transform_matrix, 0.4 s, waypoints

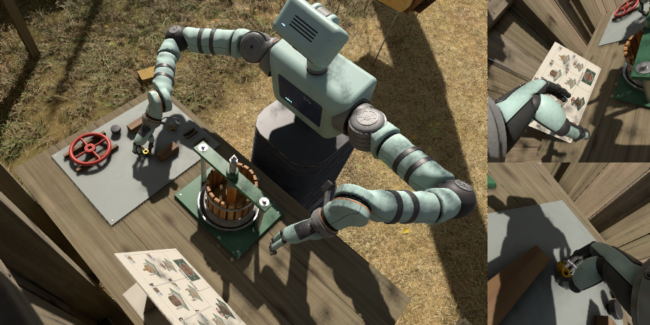R 578 -289 12, 0 0 -100, 100 6 0, 14, tips 13 27 104, 18 53 105, 3 53 105. L 543 315 259, 0 0 -100, -91 42 0, 66, tips 13 0 105, 17 -79 106, 4 -79 105. Base. Camera 871 415 1042, -43 -36 -83, -73 68 8
right matrix: -0.062 0.998 0.002 0.578 0.998 0.062 0.002 -0.289 0.002 0.002 -1.000 0.012; gripper: 0.014; thumb: 0.013 0.027 0.104; index: 0.018 0.053 0.105; middle: 0.003 0.053 0.105
left matrix: -0.422 -0.907 -0.005 0.543 -0.907 0.422 0.001 0.315 0.001 0.005 -1.000 0.259; gripper: 0.066; thumb: 0.013 0.000 0.105; index: 0.017 -0.079 0.106; middle: 0.004 -0.079 0.105
base: 0.000 0.000 0.000

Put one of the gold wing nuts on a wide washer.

right matrix: -0.062 0.998 0.002 0.579 0.998 0.062 0.002 -0.289 0.002 0.002 -1.000 0.013; gripper: 0.000; thumb: 0.014 0.045 0.098; index: 0.017 0.039 0.101; middle: 0.003 0.047 0.102
left matrix: -0.422 -0.907 -0.005 0.543 -0.907 0.422 0.001 0.316 0.001 0.005 -1.000 0.258; gripper: 0.067; index: 0.018 -0.079 0.105
